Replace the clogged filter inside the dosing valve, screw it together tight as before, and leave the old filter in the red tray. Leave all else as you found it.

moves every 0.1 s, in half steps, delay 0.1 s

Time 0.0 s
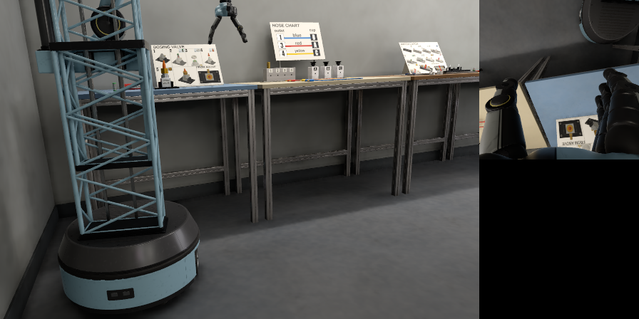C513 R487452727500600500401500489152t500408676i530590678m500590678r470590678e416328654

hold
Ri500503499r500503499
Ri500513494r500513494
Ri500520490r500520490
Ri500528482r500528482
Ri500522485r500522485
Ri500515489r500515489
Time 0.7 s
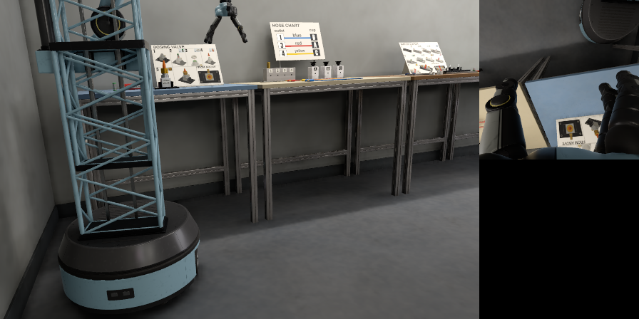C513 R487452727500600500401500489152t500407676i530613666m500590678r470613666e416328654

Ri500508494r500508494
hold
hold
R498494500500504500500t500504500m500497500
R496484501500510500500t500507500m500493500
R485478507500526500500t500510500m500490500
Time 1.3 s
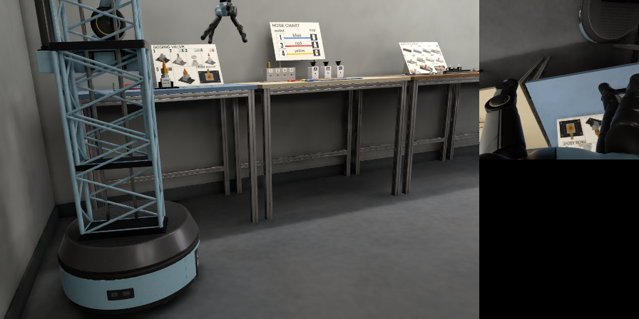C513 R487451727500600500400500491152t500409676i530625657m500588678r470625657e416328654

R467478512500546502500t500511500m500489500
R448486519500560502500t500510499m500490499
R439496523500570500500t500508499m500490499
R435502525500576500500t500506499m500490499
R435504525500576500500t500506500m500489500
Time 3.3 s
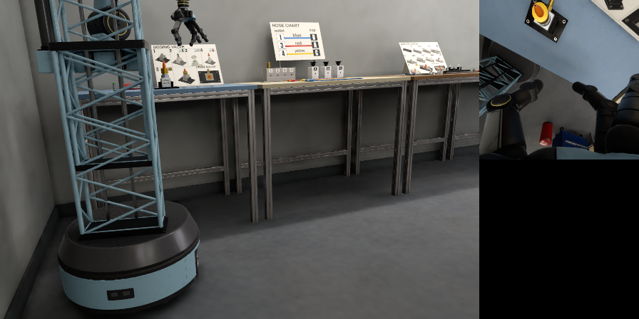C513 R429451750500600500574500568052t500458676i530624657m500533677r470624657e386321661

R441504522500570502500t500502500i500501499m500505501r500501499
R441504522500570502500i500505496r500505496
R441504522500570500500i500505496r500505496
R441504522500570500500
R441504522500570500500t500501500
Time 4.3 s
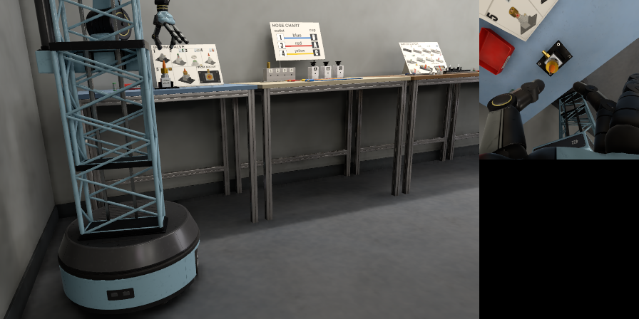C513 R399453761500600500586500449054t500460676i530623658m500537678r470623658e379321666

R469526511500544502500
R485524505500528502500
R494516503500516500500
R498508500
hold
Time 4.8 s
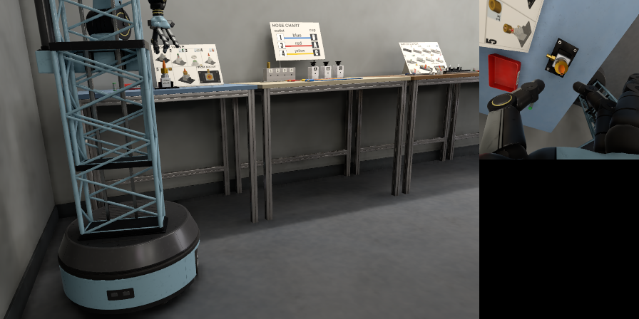C513 R393458764500600500567500426054t500460676i530623658m500537678r470623658e377323670

hold
hold
R502508502t500501500m500498500
R504520501500504500500t500505499i500500499m500492498r500500499
R508538501500516500500t500501500i500501499m500499500r500501499
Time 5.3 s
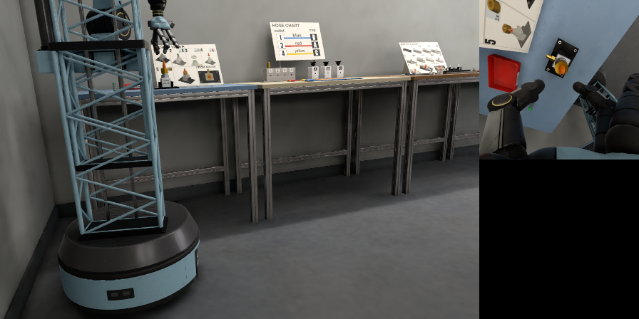C513 R393460764500600500567500426053t500460676i530623658m500537678r470623658e377323671

R510552498500526500500t500501500i500503497r500503497
R508560499500534500500e514514534
R506560499500536500500
R502560500502538500500
R500556500502536500500
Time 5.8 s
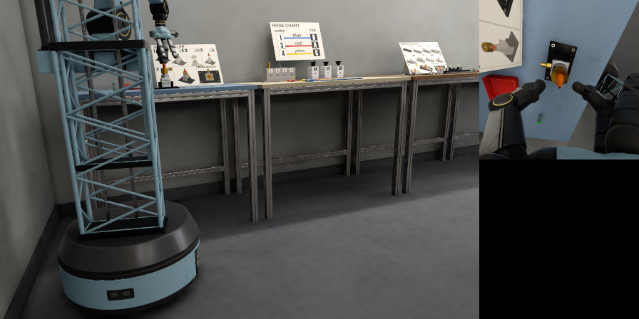C513 R395475764500600500542500409051t500462676i530622659m500536678r470622659e380327681

R498548500500528500500
R502538500500518500500
R500526500
R500516500
R500508500500500500500
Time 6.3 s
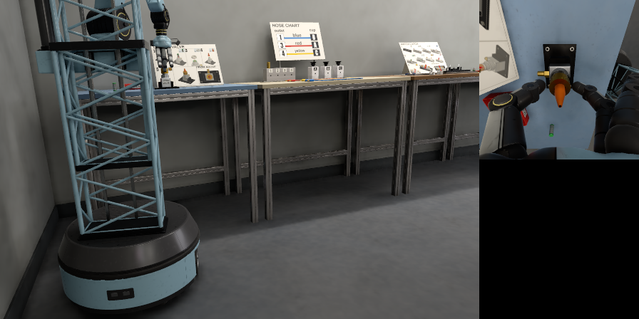C513 R395484764500600500528500404051t500462676i530622659m500536678r470622659e380329687

hold
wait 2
Rt500503500i500502498m500496500r500502498
Rt500504500m500495500
Rt500504500m500495500
R500500500500498500500t500504500i500503497m500495500r500503497
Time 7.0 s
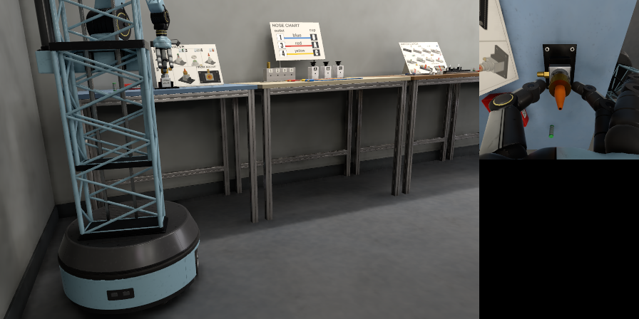C513 R395485764500600500528500404045t500464676i530621660m500532678r470622660e381330687

Rt500504500m500495500
R500500500500498500500t500504500m500499500
Rt500504500
R500500500500498500500t500504501m500501500
R500500500500492500500t500504501
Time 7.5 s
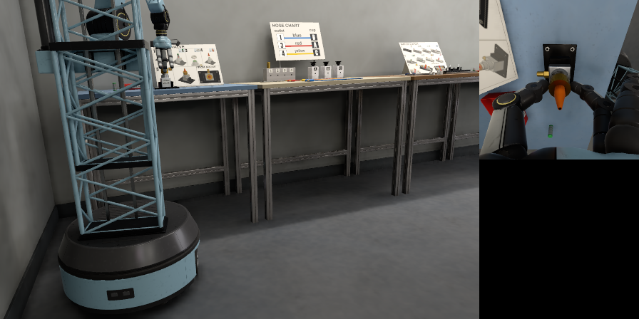C513 R395485764500600500529500404038t500469676i530621660m500531678r470621660e381330687

R500500500500484500500t500504499i500503497m500491498r500503497
R500500500500466500500t500515495i500500499m500473491r500500499
R500500500502446500500t500525489i500497503m500459482r500497503
R500500500502426500500t500527488i500494505m500456479r500494505e525500494
R500498500500412500500t500528488i500494505m500456479r500494505
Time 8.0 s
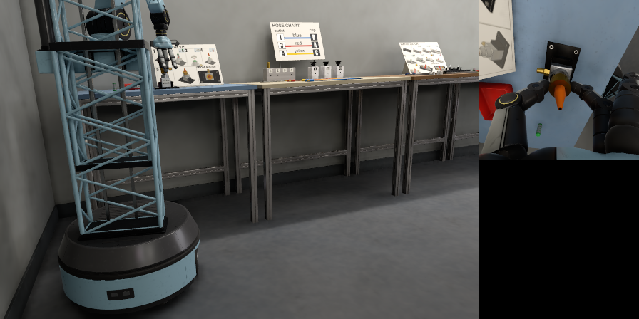C513 R395485764500600500557500418033t500472675i530617664m500528678r470617664e384330687

R500498502500406500500i500493505r500493505
R500498502502404500500i500494504r500494504
R500498502502404500500i500496503r500496503e533502492
R500498502500402502500i500495503r500495503
R500498502500400502500
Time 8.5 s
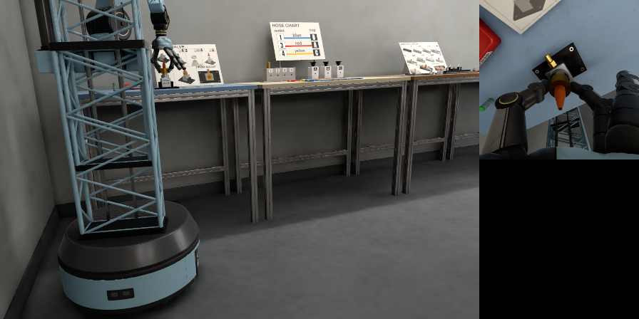C513 R395485763501600500598499480032t500473675i530609669m500528678r470610669e389330686

R500498502502400502500i500498501r500498501
R500498502502400500500i500497501r500497501
R500498502500400500500i500496502r500496502e539508493
R500498502500400500500
R500498502500402502500i500495503r500495503
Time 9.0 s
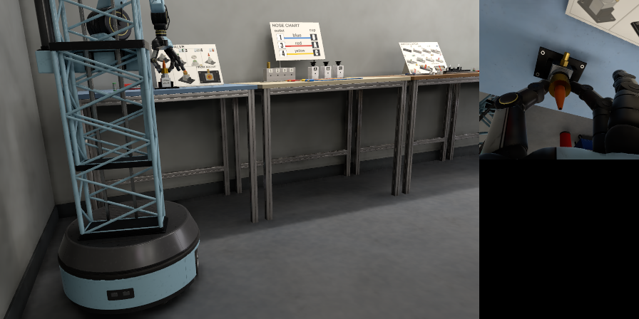C513 R395485763501600500570500572032t500472675i530603673m500528678r470603673e400332684

R498498502500402502500
R498498502500400502500e548514494
R498496502500400500500
R498496502500398500500
R498498502500398500500e554520493
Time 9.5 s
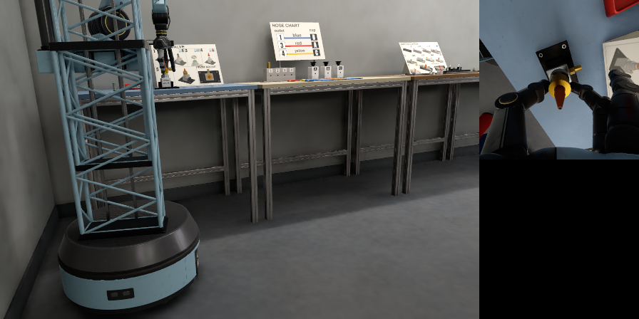C513 R395485763500600500487500599032t500472675i530599675m500528678r470599675e411335682

R498496502500396500500
R498496502500396500500
R498496500500394500500e560526494
R498496500500394502500
R498496500500396500500
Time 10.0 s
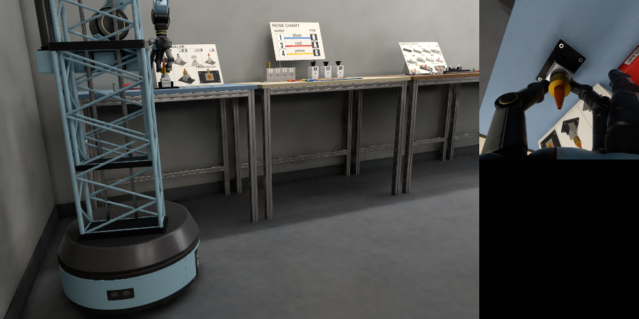C513 R395485764501600500417500556032t500472675i530598675m500527678r470599675e423340680

R498496500500398500500e560536494
R498496500500400500500
R500496500500400500500e562544496
R498496500500400500500
R500496500500402500500
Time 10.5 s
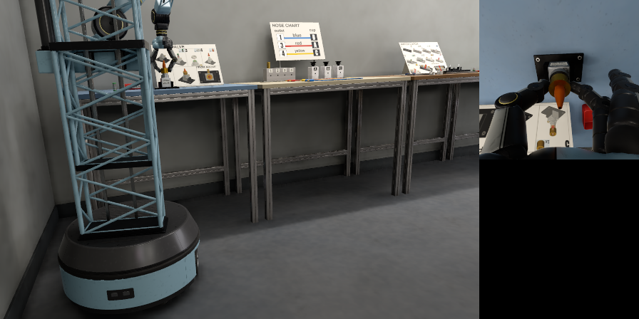C513 R395485764500600500409500458032t500472675i530598675m500527678r470599675e442352679

R500496500502404500500e554546497
R500496500502404500500
R500496500500404500500
R500496500500406500500e545550501
R500494500502408500500
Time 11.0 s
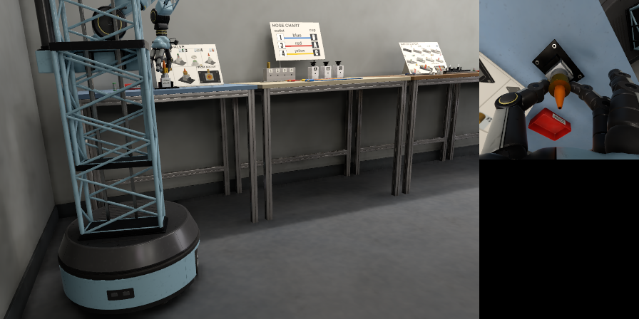C513 R395485764500600500474500403032t500472675i530598675m500528678r470598675e455365679

R502494500502408500500e540550499
R502496500502414498500
R502496500502426500500
R502494500500450500500
R502496502500478500500
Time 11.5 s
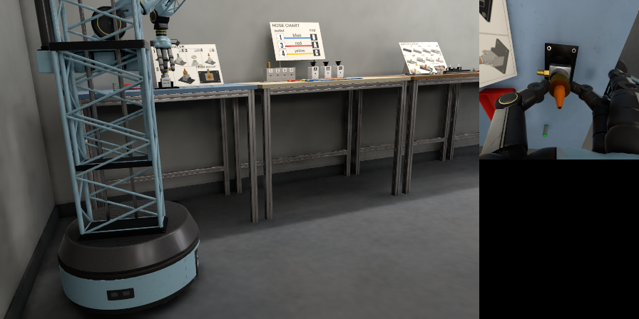C513 R395485764500600500547500412032t500472675i530598675m500527678r470598675e463375680

hold
hold
Rt500519493m500471489
Rt500505499m500493499
R500496502500504500500t500499500m500500501
Rm500500499
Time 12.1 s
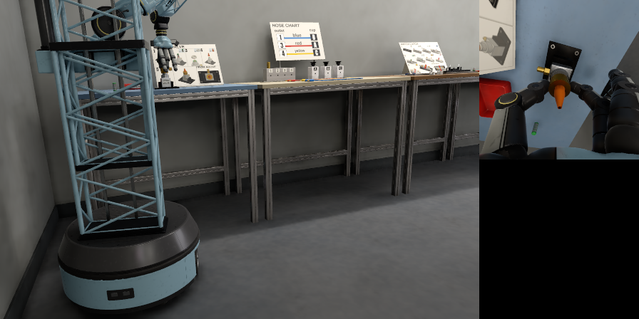C513 R395485764500600500551500414033t500472675i530598675m500528678r470598675e463376680

R500498500502506500500t500499499m500500499
R500500500502510500500e499498496
R500500498500526500500t500496500m500502500
R500500500498546500500t500495500i500511494m500504499r500511494
R498500500500568500500t500494501i500518488r500518488e475464498
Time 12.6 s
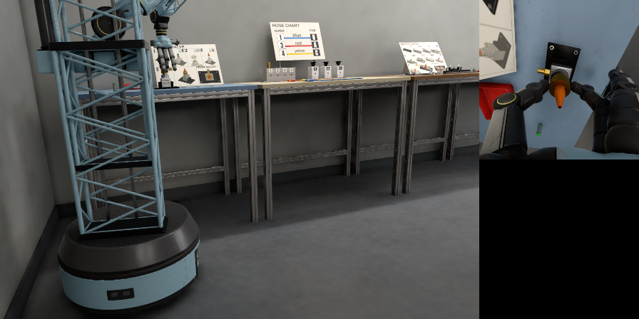C513 R395484764500600500542500409039t500469675i530598675m500531678r470598675e462374679

R498500500500584500500t500496501i500518488m500502500r500518488
R500500500500592500500t500498500i500513490r500513490
R500498500500592500500i500510492r500510492e459450497
R498498498500592500500i500507494m500499500r500507494
R500500498500594502500
